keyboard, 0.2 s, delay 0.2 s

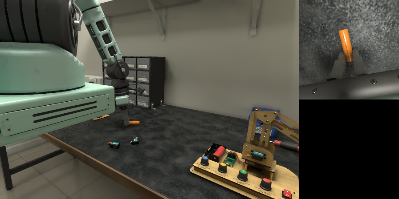R -94 265 710, 15 99 2, 11 0 -99, 17. Camera 1041, 0 22 97, 100 -2 0

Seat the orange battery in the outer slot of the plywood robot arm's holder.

> a2 r24 s2 e2 x17
